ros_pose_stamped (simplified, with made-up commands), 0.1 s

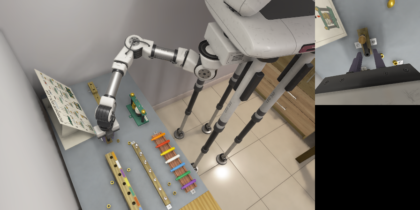R 754 108 31, 0 0 -100, -97 -24 0, 33. Base. Camera 761 652 1056, -25 -54 -81, -95 29 10
pose: {position: {x: 0.7545, y: 0.1078, z: 0.0312}, orientation: {x: -0.788, y: 0.615, z: -0.001, w: 0.001}}
gripper: {position: 0.0329}
base: {forward: 0.0000, left: 0.0000, turn_left: 0.000}

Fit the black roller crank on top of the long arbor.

pose: {position: {x: 0.7551, y: 0.1079, z: 0.0219}, orientation: {x: -0.787, y: 0.617, z: -0.001, w: 0.002}}
